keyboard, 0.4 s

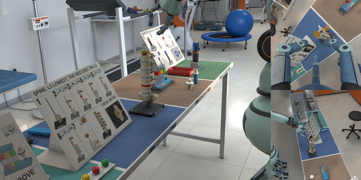R 85 197 1375, -47 82 32, 82 54 -17, 48, tips 0 -32 146, 27 16 147, -28 16 147. Base. Camera 590, -2 32 95, 100 5 0

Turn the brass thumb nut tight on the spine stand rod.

esc
